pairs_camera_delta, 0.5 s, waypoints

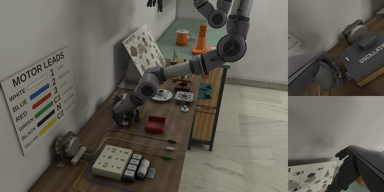R 63 -501 1350, -13 85 51, -51 -50 70, 96, tips 15 -12 123, 26 105 124, 5 106 125, -16 106 122, -40 102 103. L -80 112 1019, 0 87 49, 96 14 -24, 20, tips 15 -28 124, 22 -64 125, 5 -62 125, -12 -43 56, -28 -40 50. Base. Camera 619, 0 -87 -49

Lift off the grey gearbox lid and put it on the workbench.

R: position x=+0 y=+0 z=+0 | L: position x=+8 y=-73 z=-21 rotation rx=-1.0 ry=-0.6 rz=+0.9 grip=+11 thumb thumb_x=+0 thumb_y=+4 thumb_z=+0 index index_x=+0 index_y=-6 index_z=+0 middle middle_x=+0 middle_y=-7 middle_z=+0 ring ring_x=+0 ring_y=+1 ring_z=+5 little little_x=+0 little_y=+1 little_z=+5
